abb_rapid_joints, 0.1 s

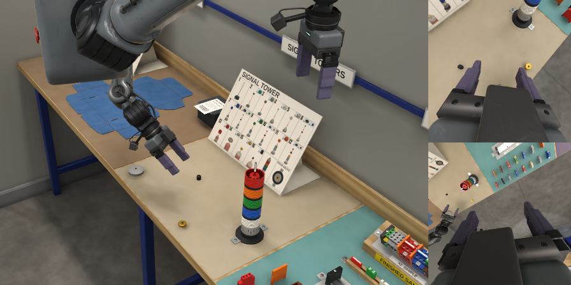R joints -34 136 45 112 -75 34 147, 446 -295 644, 0 0 -100, 0 -100 0, 94. L joints 33 50 -123 104 40 -28 50, 261 161 145, 55 -40 -73, -59 -81 0, 72. Torso joints 734. Base. Camera -47 -1212 1160, 24 80 -55, 96 -27 3
T_ROB_R: MoveAbsJ [-33.8,136.4,44.6,111.8,-74.7,34.2,147.1], vmax, fine, tool0;
T_ROB_R: g_MoveTo 94.0;
T_ROB_L: MoveAbsJ [33.1,49.6,-123.2,104.0,40.4,-27.6,49.7], vmax, fine, tool0;
T_ROB_L: g_MoveTo 72.3;
Set_torso [734.4];
Set_base [0.0,0.0,0.0];

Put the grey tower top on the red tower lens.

T_ROB_R: MoveAbsJ [-33.8,136.5,44.7,111.8,-74.7,34.2,147.1], vmax, fine, tool0;
T_ROB_L: MoveAbsJ [27.7,52.8,-121.7,100.2,42.3,-20.6,49.0], vmax, fine, tool0;
Set_base [0.1,0.1,0.0];
